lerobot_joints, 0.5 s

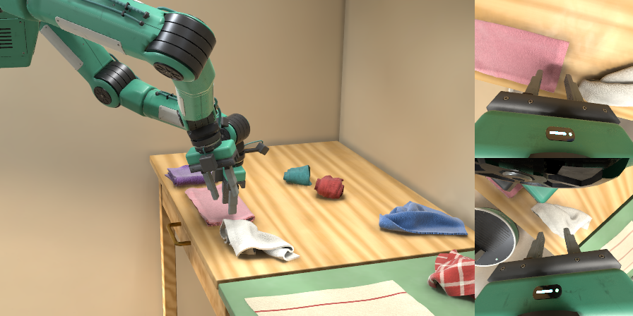R joints 71 36 -115 103 43 -58 28, 541 -172 278, 31 -1 -95, 82 -50 27, 40. L joints 38 -7 -55 50 20 -87 49, 584 -42 194, 0 15 -99, 4 -99 -15, 46. Torso joints 884. Base. Camera 168 -1676 846, 25 92 -30, 97 -26 0
{"right_j1.pos": 71.4, "right_j2.pos": 36.2, "right_j3.pos": -115.0, "right_j4.pos": 102.7, "right_j5.pos": 43.2, "right_j6.pos": -58.1, "right_j7.pos": 27.8, "right_grip.pos": 37, "left_j1.pos": 37.8, "left_j2.pos": -7.5, "left_j3.pos": -54.9, "left_j4.pos": 50.5, "left_j5.pos": 20.3, "left_j6.pos": -86.6, "left_j7.pos": 48.6, "left_grip.pos": 42, "t1.pos": 884.2, "forward.pos": 0.0, "left.pos": 0.0, "turn_left.pos": 0.0}

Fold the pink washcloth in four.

{"right_j1.pos": 71.4, "right_j2.pos": 36.2, "right_j3.pos": -115.0, "right_j4.pos": 102.7, "right_j5.pos": 43.2, "right_j6.pos": -58.1, "right_j7.pos": 27.8, "right_grip.pos": 37, "left_j1.pos": 38.3, "left_j2.pos": -9.6, "left_j3.pos": -55.1, "left_j4.pos": 43.5, "left_j5.pos": 20.3, "left_j6.pos": -81.9, "left_j7.pos": 46.0, "left_grip.pos": 42, "t1.pos": 884.2, "forward.pos": -0.1, "left.pos": 0.0, "turn_left.pos": 0.0}
